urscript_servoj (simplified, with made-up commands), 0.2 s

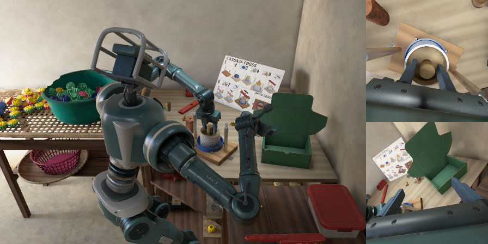R joints 25 74 -6 135 65 -59 -131, 465 -261 293, 82 33 -48, 21 -94 -28, 110. L joints 103 17 -106 104 -93 80 110, 437 29 126, 20 9 -98, 39 -92 0, 46. Torso joints 343. Base. Camera -399 -959 986, 48 70 -53, 81 -58 -4
right: servoj([0.4342, 1.2910, -0.0998, 2.3578, 1.1285, -1.0352, -2.2909])
right: rq_move(0)
left: servoj([1.7941, 0.2915, -1.8431, 1.8111, -1.6214, 1.3933, 1.9118])
left: rq_move(149)
set_torso([0.343])
set_base([0.000, 0.000, 0.0000])

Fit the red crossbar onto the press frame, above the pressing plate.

left: servoj([1.8216, 0.2934, -1.8166, 1.8206, -1.5890, 1.4207, 1.9118])
set_base([0.000, 0.000, 0.0001])
